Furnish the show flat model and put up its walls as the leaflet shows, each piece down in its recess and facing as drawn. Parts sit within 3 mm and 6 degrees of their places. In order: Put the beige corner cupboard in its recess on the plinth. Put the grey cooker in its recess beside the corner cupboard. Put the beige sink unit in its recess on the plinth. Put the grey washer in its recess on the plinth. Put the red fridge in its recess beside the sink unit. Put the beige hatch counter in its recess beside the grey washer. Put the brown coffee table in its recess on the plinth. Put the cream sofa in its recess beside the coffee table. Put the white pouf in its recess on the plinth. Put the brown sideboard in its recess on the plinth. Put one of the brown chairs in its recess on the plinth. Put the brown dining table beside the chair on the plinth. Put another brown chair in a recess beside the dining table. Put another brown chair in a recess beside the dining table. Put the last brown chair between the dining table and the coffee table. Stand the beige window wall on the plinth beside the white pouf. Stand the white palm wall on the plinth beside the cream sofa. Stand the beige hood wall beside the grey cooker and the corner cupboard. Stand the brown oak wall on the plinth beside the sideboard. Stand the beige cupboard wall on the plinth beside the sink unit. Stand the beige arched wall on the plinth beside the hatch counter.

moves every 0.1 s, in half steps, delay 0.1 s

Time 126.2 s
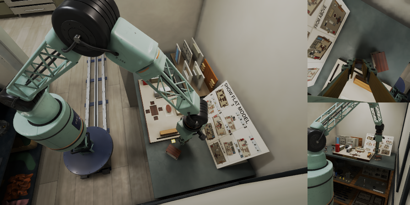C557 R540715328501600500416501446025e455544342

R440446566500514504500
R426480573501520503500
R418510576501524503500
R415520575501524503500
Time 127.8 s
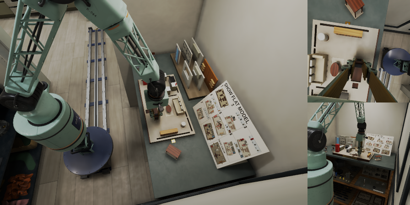C557 R499718366500600500402500479025e442530364

hold
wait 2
R500502500
R499504502
R499506502
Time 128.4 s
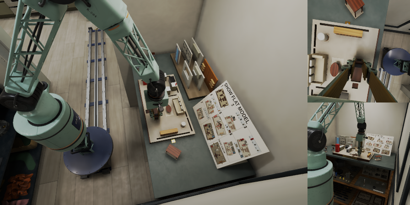C557 R499719366500600500402500479025e442530364

R499508502
R500508500
R500508500
R500508500
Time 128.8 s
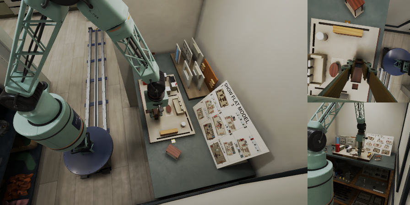C557 R499720366500600500402500479025e443531364

R500508500
R500506500
hold
hold
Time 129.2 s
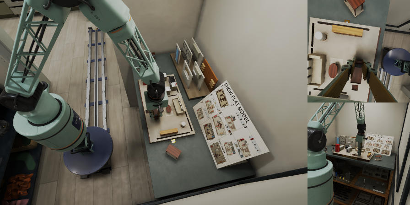C557 R499722366500600500402500479025e444532364

R500500500498500499510
R500502500498500499509
hold
hold
hold
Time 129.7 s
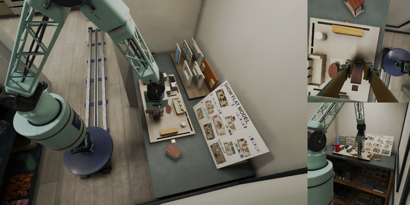C557 R499722366501600499402500479034e444532364

hold
R500482500
R500462500
R502436496
R504422491502500501529
